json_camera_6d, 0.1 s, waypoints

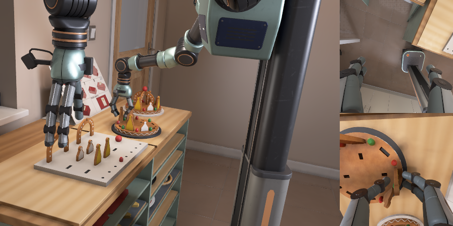R -232 3 1629, -12 94 30, -95 -20 24, 25, tips 0 -22 146, 12 20 147, -12 21 146. L -194 22 657, -10 95 29, 1 -29 96, 126, tips 0 75 145, 12 -74 147, -12 -74 147. Base. Camera 573, 10 -95 -29
{"right": {"position": [-0.232, 0.003, 1.629], "rotation": [-0.288, 0.261, -0.921, -0.950, -0.197, 0.241], "gripper": 0.025, "thumb": [0.000, -0.022, 0.146], "index": [0.012, 0.020, 0.147], "middle": [-0.012, 0.021, 0.146]}, "left": {"position": [-0.194, 0.022, 0.657], "rotation": [-0.995, -0.097, -0.015, 0.014, -0.290, 0.957], "gripper": 0.126, "thumb": [0.000, 0.075, 0.145], "index": [0.012, -0.074, 0.147], "middle": [-0.012, -0.074, 0.147]}, "base": [0.000, 0.000, 0.000]}

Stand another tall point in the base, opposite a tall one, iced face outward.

{"right": {"position": [-0.227, -0.031, 1.607], "rotation": [-0.293, 0.254, -0.922, -0.947, -0.210, 0.243], "gripper": 0.036, "thumb": [0.000, -0.027, 0.145], "index": [0.012, 0.026, 0.147], "middle": [-0.012, 0.026, 0.146]}, "left": {"position": [-0.194, 0.022, 0.656], "rotation": [-0.995, -0.098, -0.015, 0.014, -0.290, 0.957], "gripper": 0.126, "thumb": [0.000, 0.075, 0.145], "index": [0.012, -0.074, 0.147], "middle": [-0.012, -0.074, 0.147]}, "base": [0.000, 0.000, 0.000]}
